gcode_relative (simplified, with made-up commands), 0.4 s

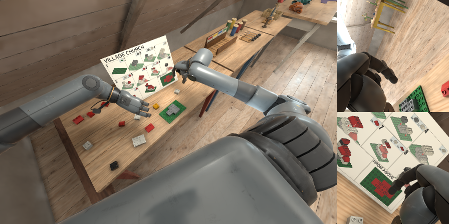R 583 -330 133, 13 -6 -99, 97 23 12, 40, tips 17 7 124, 27 84 125, 6 43 75, -13 40 67. L 435 -53 149, 18 -51 -84, 85 52 -13, 36, tips 17 -11 124, 27 -82 125, 6 -44 75, -13 -40 66. Camera 113 -30 603, 49 -23 -84, -43 -90 0

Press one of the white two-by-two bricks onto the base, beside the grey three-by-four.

T1 G91 G1 X9.6 Y11.1 Z-58.9 A-11.6 B-2.2 C10.9 S40.0
T2 G91 G1 X0.3 Y0.3 Z0.0 A0.0 B0.0 C0.0 S36.2
